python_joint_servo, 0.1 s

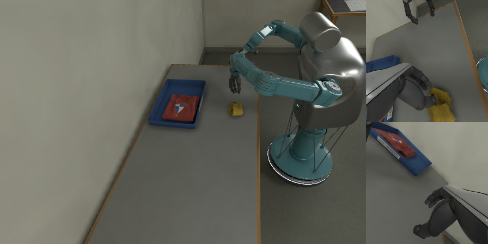R joints 105 59 -82 125 60 -81 67, 540 -225 97, 0 1 -100, 100 1 0, 61, tips 15 9 124, 21 85 125, 4 84 125. L joints 126 18 -106 87 108 -73 12, 527 60 103, -28 38 -88, -53 71 47, 27, tips 15 -26 124, 21 -68 125, 4 -68 125. Torso joints 160. Base. Camera 509 1142 962, 25 -65 -72, -97 -23 -12
right.servo_j([1.841, 1.024, -1.435, 2.177, 1.056, -1.408, 1.168])
right.gripper.move(0.061)
right.move_thumb(0.015, 0.009, 0.124)
right.move_index(0.021, 0.085, 0.125)
right.move_middle(0.004, 0.084, 0.125)
left.servo_j([2.205, 0.321, -1.852, 1.527, 1.885, -1.279, 0.209])
left.gripper.move(0.027)
left.move_thumb(0.015, -0.026, 0.124)
left.move_index(0.021, -0.068, 0.125)
left.move_middle(0.004, -0.068, 0.125)
torso.move(0.160)
base.move(0.000, 0.000, 0.000)

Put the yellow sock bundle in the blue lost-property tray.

right.servo_j([1.846, 1.024, -1.432, 2.179, 1.060, -1.411, 1.168])
left.servo_j([2.226, 0.356, -1.865, 1.579, 1.866, -1.239, 0.276])
left.gripper.move(0.057)
left.move_thumb(0.015, -0.009, 0.124)
left.move_index(0.021, -0.085, 0.125)
left.move_middle(0.004, -0.085, 0.125)
torso.move(0.159)
